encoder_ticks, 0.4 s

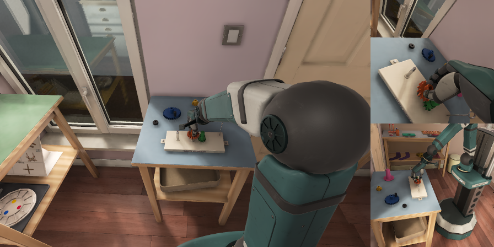R joints -5 7 125 11 0, 536 53 877, 0 0 -100, 100 8 0, 13, tips 16 31 124, 21 59 125, 4 59 126. Torso joints 480. Camera 21 161 1436, 71 -10 -70, -14 -99 0
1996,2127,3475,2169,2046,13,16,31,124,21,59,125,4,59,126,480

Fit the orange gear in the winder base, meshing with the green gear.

1998,2141,3481,2149,2046,1,17,46,119,21,49,122,5,52,123,480
